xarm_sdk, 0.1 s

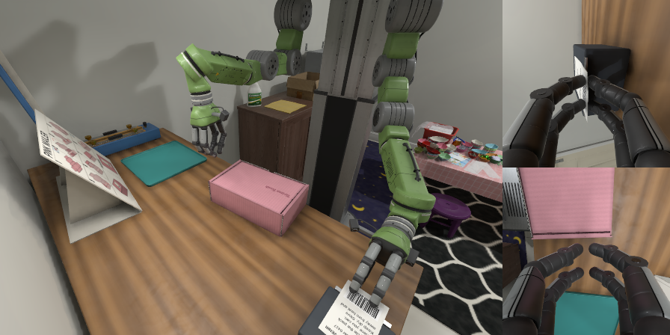R 606 -155 946, -3 10 -99, 100 6 -2, 6, tips 19 -11 146, 18 11 147, -18 11 146, -18 -11 147. L 707 359 858, 96 -7 -26, -26 2 -97, 0, tips 19 7 148, 18 -8 148, -18 -7 148, -18 8 147. Base. Camera 1019 344 1287, -65 -54 -54, -63 77 -1
right.set_servo_cartesian([606.0, -155.4, 946.0, -178.8, -5.6, 93.5])
right.set_gripper_position(42)
right.move_thumb(18.5, -10.9, 146.2)
right.move_index(18.4, 11.3, 146.5)
right.move_middle(-18.4, 11.3, 146.5)
right.move_ring(-18.4, -11.4, 146.6)
left.set_servo_cartesian([706.5, 359.2, 858.2, -104.9, 0.1, -94.3])
left.set_gripper_position(0)
left.move_thumb(18.6, 6.8, 147.7)
left.move_index(18.4, -7.9, 148.0)
left.move_middle(-18.4, -7.2, 147.8)
left.move_ring(-18.4, 7.8, 147.1)
base.move(0.0, 0.0, 0.0)

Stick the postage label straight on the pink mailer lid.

right.set_servo_cartesian([606.3, -155.4, 945.7, -178.8, -5.6, 93.5])
right.set_gripper_position(45)
right.move_thumb(18.5, -10.9, 146.3)
right.move_index(18.4, 11.3, 147.0)
right.move_middle(-18.4, 11.2, 147.0)
right.move_ring(-18.4, -11.8, 146.7)
left.set_servo_cartesian([706.9, 359.5, 857.8, -104.9, 0.2, -94.3])
left.move_thumb(18.5, -1.7, 143.1)
left.move_index(18.4, 4.5, 141.4)
left.move_middle(-18.4, 4.3, 141.2)
left.move_ring(-18.4, -2.2, 141.7)
base.move(-0.1, 0.0, 0.0)
